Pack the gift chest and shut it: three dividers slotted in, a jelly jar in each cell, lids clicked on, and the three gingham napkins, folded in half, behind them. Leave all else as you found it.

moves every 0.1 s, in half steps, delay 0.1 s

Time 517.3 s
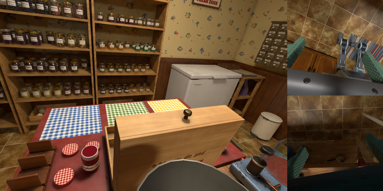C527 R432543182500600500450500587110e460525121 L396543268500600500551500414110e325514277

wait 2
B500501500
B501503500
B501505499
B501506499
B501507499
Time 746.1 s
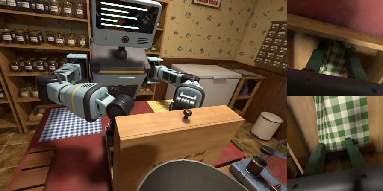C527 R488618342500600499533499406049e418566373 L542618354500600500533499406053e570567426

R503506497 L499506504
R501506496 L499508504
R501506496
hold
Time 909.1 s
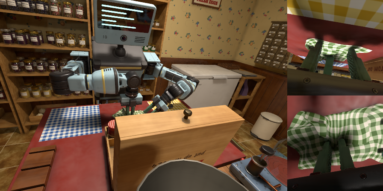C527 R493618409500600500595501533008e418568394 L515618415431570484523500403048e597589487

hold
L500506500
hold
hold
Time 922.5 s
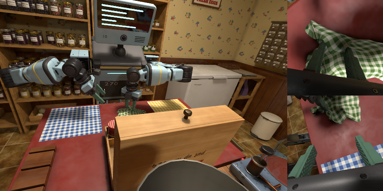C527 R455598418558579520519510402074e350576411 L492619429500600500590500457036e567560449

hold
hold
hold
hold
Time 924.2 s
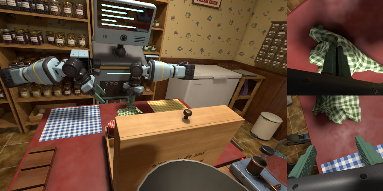C527 R455598418558579520519510402074e350576411 L493612430495600492590501456002e571558452

hold
hold
hold
hold
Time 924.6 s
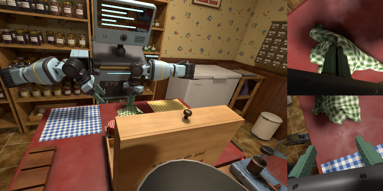C527 R455598418558579520519510402074e350576411 L493612430495600492590501456002e571557453

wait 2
R504500501501502501510 L503498506494502503500
R510502504e505492494 L506496511492504506500
R514504505501504501500 L509492517489506512500
R517504508503504503500 L511490521485508516500
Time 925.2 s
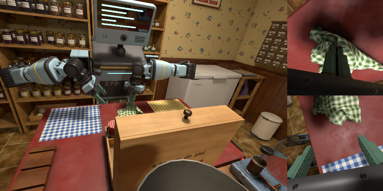C527 R457599418558579520518511402084e351575410 L493612432492599488589502455002e573557455

R522504509504506504500 L512494525480510519500
R526504507504506504500 L515498528478512521500
R527504509504506504500 L517502529480512519500
R524504509504508504500 L511502521485508513500
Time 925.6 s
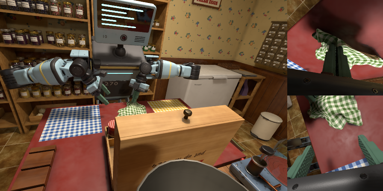C527 R462600420556580520513515402084e356575407 L497610437476594474584507447002e584561465

R516502506 L503502508
hold
hold
hold
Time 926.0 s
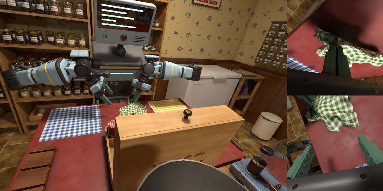C527 R464600421556581519510517402084e360575404 L497611439472591471583508444002e589564470

hold
hold
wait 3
L503500497 B499500500
L504500493 B497500500
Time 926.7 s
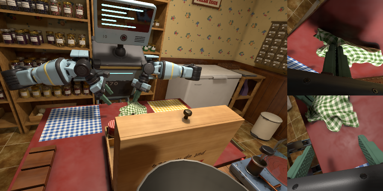C527 R464600421556581519510517402084e360575404 L497611439472591471583508444002e589564470

L504500490 B495500500
L504500487 B493500500
L505500483 B490500500
L508500480 B488500500
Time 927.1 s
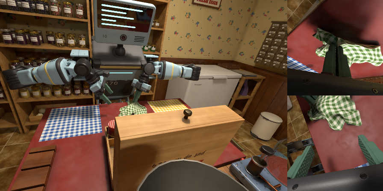C527 R464600423556581519510517402084e359575406 L498611439472591471583508444002e589564472

L509498478499500501500 B487500500
L509498476 B487500500
L510500471e497498500 B486500499
L510502471e501498501 B485500499
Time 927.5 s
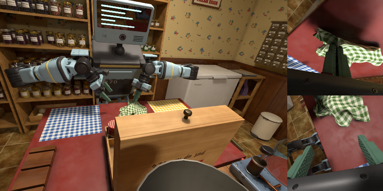C527 R462600429556581519510517402084e357575411 L498611439471591470583508444002e588565478

L509500473e499502499 B484500500
L509498473e497502497 B485500500
L509498473 B486500500
L509502473 B486500500
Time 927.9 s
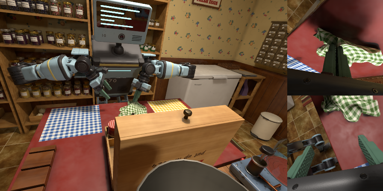C527 R459600436556581519510516402084e354574419 L497611439471591470583508444002e585565486

L509500476 B487500500
L508498480 B489500500
L506500481 B491500500
L505502486 B493500500
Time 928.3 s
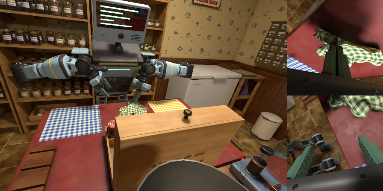C527 R457600441556581519510516402084e353575423 L497611439471591470583508444002e583566489

L504500490 B494500500
L503500494
hold
L500500497
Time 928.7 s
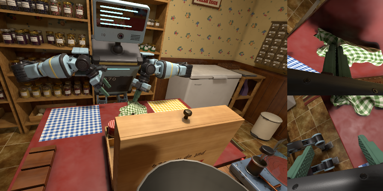C527 R457600443556581519510516402084e352575426 L497611439471591470583508444002e582566491

hold
hold
hold
hold
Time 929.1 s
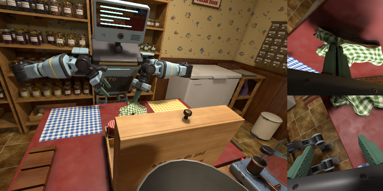C527 R457600442556581519510517402084e352575426 L497611439471591470583508444002e582566491

R501500499500500500495
R508502497499504499500 L500500500499502501500
R518506495496510499500 L501502501497502506500
R529510492494516497500 L503502503496504507500
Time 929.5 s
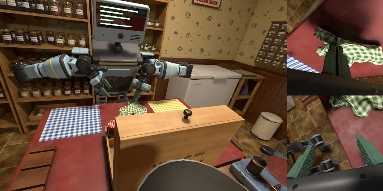C527 R458600442557580517508516402079e353575425 L497611439470591470582508443002e582567491

R541512489493522496500 L504502504495506509500
R549514485491526495500 L504502504492506512500
R555514482488530495500 L504502504491506513500
R556514481487530493500 L504502504492508514500
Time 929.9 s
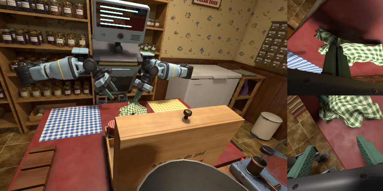C527 R469604438561579499488508401079e363575420 L498611440461586467578512439002e586571498

R555516482487530493500 L503502506492508514500
R549516485490528493500 L502502504492506512500
R542512487491524495500 L503502503493506510500
R532510489494520497500 L503502503495504509500
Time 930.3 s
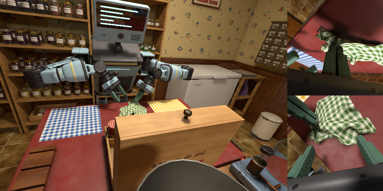C527 R479606435563576482470502405079e373576417 L499612441452580464574516435002e589574503

R521506492496514499500 L503500503497502506500
R510502495
R501500499499502499500
hold
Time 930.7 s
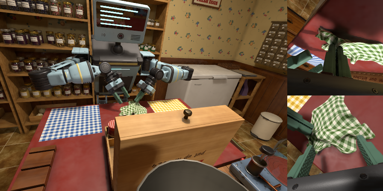C527 R483607434562574475462500408079e380577415 L499612441449578464573517433002e590576506

hold
hold
R501506501500502500494
R503512503500506500500e510498498
R507518504500512500500
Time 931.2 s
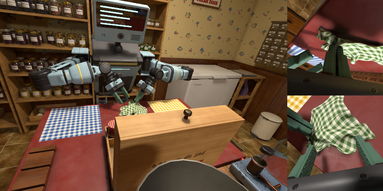C527 R483609434562574473460500408073e381577415 L499612441449578464573517433002e590576506

R507522504500516500500
R507530504500514500500
R506532503499512501500
R501528501
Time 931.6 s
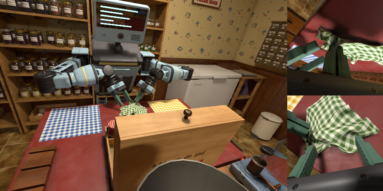C527 R485614435559574467451500413073e386580415 L499612441449578464573517433002e590576506

R501520501500504500500
R500512500
hold
hold
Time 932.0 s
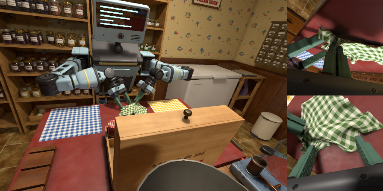C527 R485618435557574466449500414073e388583415 L499612441449578464573517433002e590576506

hold
R500502500
R500506500
R500510500
R500510500
R500512500
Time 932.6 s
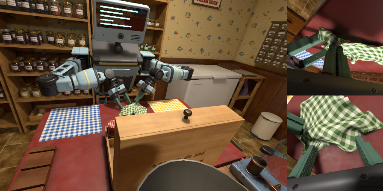C527 R485618435558574466449500414073e388584415 L499612441449578464573517433002e590576506

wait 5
R500510500
hold
hold
L504502501497502500500
L509506505496504502500
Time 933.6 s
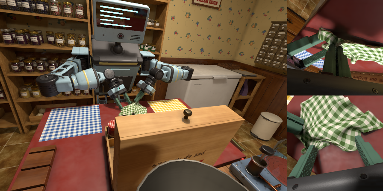C527 R485618435558574465449500414073e387584415 L499612441449578464572517433002e591576507

L514508508494506503500
L517510511493506502500
L520510513493506502500
L520510513493508502500
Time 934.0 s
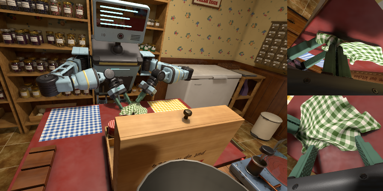C527 R485618435558574465449500414073e387584415 L502613443446576463570515430002e592578511

L516508509494506503500
L512506505496504502500
hold
hold
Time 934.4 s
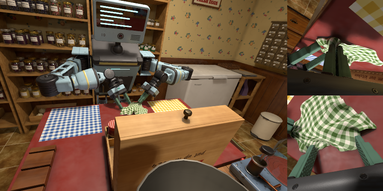C527 R485618435558574465449500414073e387584415 L505615445443573462566513426002e594579518

hold
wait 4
R499512499
R497512497500498503500
R496512496502496504500
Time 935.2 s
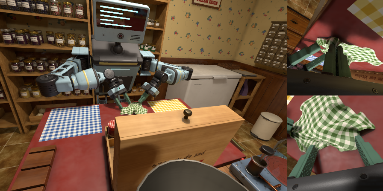C527 R485618435559573466450500414073e387584415 L506615445443573462566513426002e594579518

R494512492502494504500
R491512489500494503500
R489512485500492503500
R488512483500492503500
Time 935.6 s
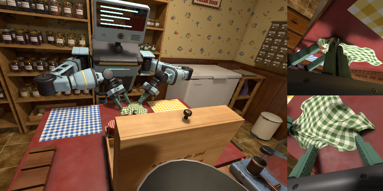C527 R484618434560573469455500411073e383584415 L506615446443573462566513426002e594579518

R488514481502492504500
R488514481502492504500
R486512479500494503500
R486512479500494503500
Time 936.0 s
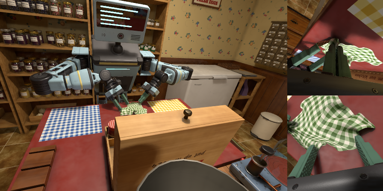C527 R483618432562573473460500408073e379584416 L506615446443573462566513426002e594579518

R487514482502494504500
R487514482502494504500
R488514483500494503500
R488514483500496503500
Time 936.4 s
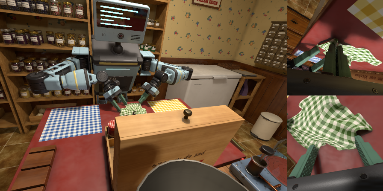C527 R481619430564573477466500406073e374583417 L506615446443573462566513426002e594579518

R491514486502498504500
R492514488
hold
hold
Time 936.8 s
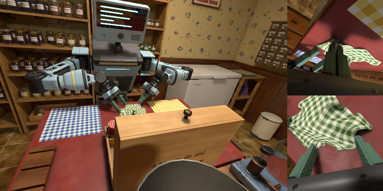C527 R480619429565573479469500405073e372583418 L506615446443573462566513426002e594579518

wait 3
L500506503500506503500
L502510507500510503500
L502510507500512503500
L500510506500512503500
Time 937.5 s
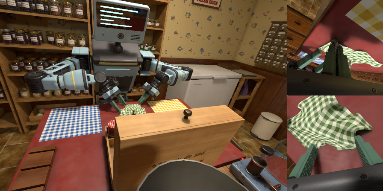C527 R480619429565573479469500405073e371583418 L506616447441572464562513423002e595580519

L500506503
hold
hold
L501502499
hold
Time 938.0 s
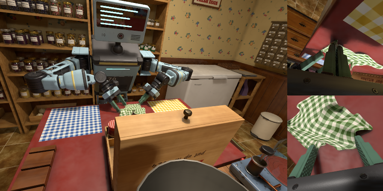C527 R480619429565573479469500405073e371583418 L506617448438571467559514420002e595581520

hold
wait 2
L499500499500500500514
hold
hold
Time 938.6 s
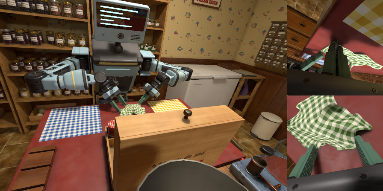C527 R480619429565573479469500405073e371583418 L506617448438571467559514420011e595581520

hold
hold
L500502497
hold
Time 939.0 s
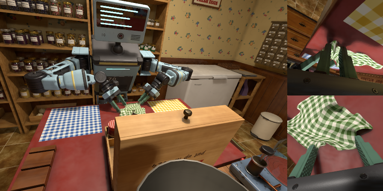C527 R480619429565573479469500405073e371583418 L506617448438571467559514420016e595581520

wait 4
L500502497
hold
L498502496
hold
L500502497
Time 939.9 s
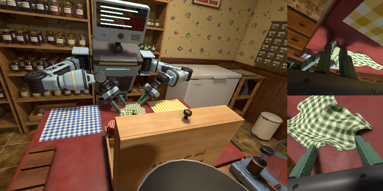C527 R480619429565573479469500405073e371583418 L506617448438571467559514420016e595581520

L501500499
L507490504501504499500e500486503
L513480509503506497500
L515476511504506496500
L515478511503508494500
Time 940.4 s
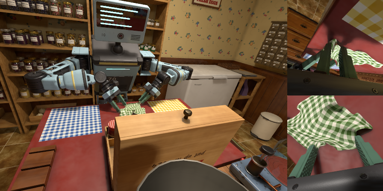C527 R480619429565573479469500405073e371583418 L508614449439573470557514419016e595578522

L509486505
hold
hold
hold
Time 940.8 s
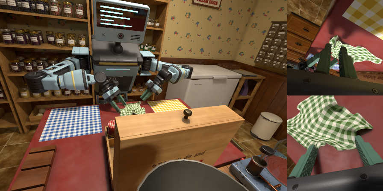C527 R480619429565573479469500405073e371583418 L509612451439574472555513417016e596577522

L498500490499500499534
L498500482497500497500
L496498475495502493500
L494496468494502492500
L494496462491502492500
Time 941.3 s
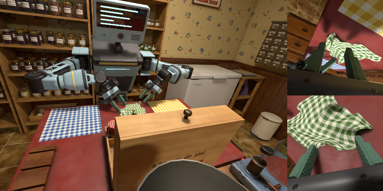C527 R480619429565573479469500405073e371583418 L509612448441575471554510417044e595577519

L494496465491502492500
L496496472493500493500
L496498480496500496500
L498500490
